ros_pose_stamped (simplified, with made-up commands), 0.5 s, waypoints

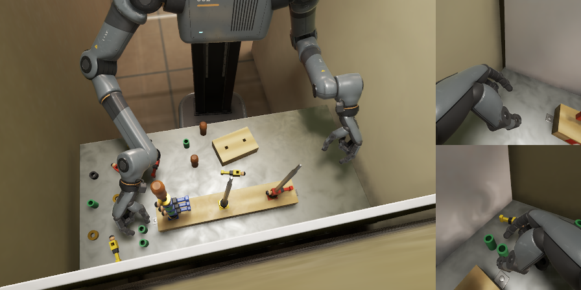R 635 -323 53, 52 38 -77, 44 -89 -13, 24, tips 17 18 124, 26 74 125, 6 44 75, -13 40 67. L 481 337 151, 38 -43 -82, -63 -77 11, 32, tips 17 -13 123, 27 -80 125, 6 -44 75, -13 -40 66. Camera 770 -117 949, -40 8 -91, 10 99 4
right_pose: {position: {x: 0.6353, y: -0.3225, z: 0.0534}, orientation: {x: -0.920, y: -0.193, z: -0.313, w: 0.139}}
right_gripper: {position: 0.0242}
right_thumb: {thumb_x: 0.0166, thumb_y: 0.0182, thumb_z: 0.1236}
right_index: {index_x: 0.0260, index_y: 0.0736, index_z: 0.1250}
right_middle: {middle_x: 0.0056, middle_y: 0.0441, middle_z: 0.0750}
right_ring: {ring_x: -0.0131, ring_y: 0.0404, ring_z: 0.0666}
left_pose: {position: {x: 0.4812, y: 0.3366, z: 0.1512}, orientation: {x: 0.905, y: -0.304, z: 0.258, w: 0.150}}
left_gripper: {position: 0.0321}
left_thumb: {thumb_x: 0.0169, thumb_y: -0.0130, thumb_z: 0.1234}
left_index: {index_x: 0.0265, index_y: -0.0795, index_z: 0.1251}
left_middle: {middle_x: 0.0056, middle_y: -0.0438, middle_z: 0.0748}
left_ring: {ring_x: -0.0131, ring_y: -0.0404, ring_z: 0.0664}

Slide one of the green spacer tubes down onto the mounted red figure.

right_pose: {position: {x: 0.6408, y: -0.3180, z: 0.0317}, orientation: {x: -0.920, y: -0.189, z: -0.313, w: 0.138}}
right_gripper: {position: 0.0130}
right_thumb: {thumb_x: 0.0166, thumb_y: 0.0253, thumb_z: 0.1236}
right_index: {index_x: 0.0245, index_y: 0.0632, index_z: 0.1251}
right_middle: {middle_x: 0.0056, middle_y: 0.0442, middle_z: 0.0751}
right_ring: {ring_x: -0.0131, ring_y: 0.0404, ring_z: 0.0667}
left_pose: {position: {x: 0.4813, y: 0.3367, z: 0.1511}, orientation: {x: 0.905, y: -0.304, z: 0.258, w: 0.150}}
left_gripper: {position: 0.0320}
left_thumb: {thumb_x: 0.0171, thumb_y: -0.0128, thumb_z: 0.1234}
left_index: {index_x: 0.0262, index_y: -0.0796, index_z: 0.1251}
left_middle: {middle_x: 0.0056, middle_y: -0.0438, middle_z: 0.0749}
left_ring: {ring_x: -0.0133, ring_y: -0.0403, ring_z: 0.0659}
